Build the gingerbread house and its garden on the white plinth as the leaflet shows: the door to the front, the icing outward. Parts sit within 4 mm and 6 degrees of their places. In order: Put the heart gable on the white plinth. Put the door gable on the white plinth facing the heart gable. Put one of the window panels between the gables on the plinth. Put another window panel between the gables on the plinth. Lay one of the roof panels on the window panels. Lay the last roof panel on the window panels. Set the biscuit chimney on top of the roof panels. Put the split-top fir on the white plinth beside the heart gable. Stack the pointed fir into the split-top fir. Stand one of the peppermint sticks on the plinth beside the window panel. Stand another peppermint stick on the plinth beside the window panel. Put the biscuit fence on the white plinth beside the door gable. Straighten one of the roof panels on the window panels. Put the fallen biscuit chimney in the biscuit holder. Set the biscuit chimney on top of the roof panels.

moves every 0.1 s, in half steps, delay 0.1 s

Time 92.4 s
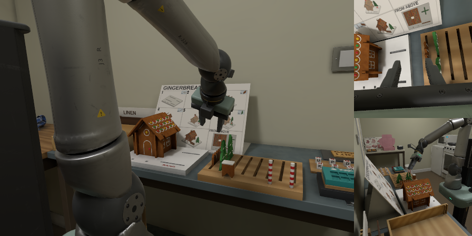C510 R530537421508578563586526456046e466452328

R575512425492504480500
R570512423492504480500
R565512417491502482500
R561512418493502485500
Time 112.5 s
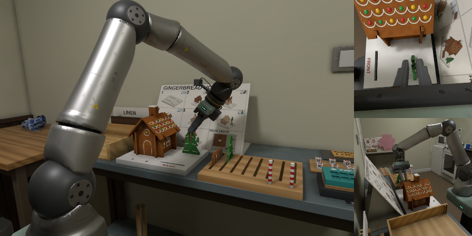C510 R512543452446579529547500588020e472464390

R519464488504526501500
R520474486504534501500
R521484484504536501500
R521490482506536502500
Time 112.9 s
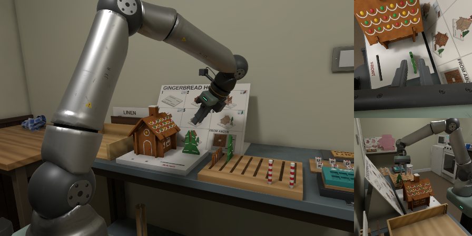C510 R516536449454577543567498575020e469460383

R522494480504538501500
R521496478504538501500
R523498478504536501500
R523500478504536501500
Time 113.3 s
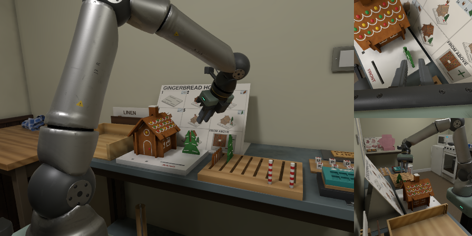C510 R521535445467575557585497552020e464457375

R523504478504536501500
R521506478504536499500
R523506478504536499500
R521506478504538501500
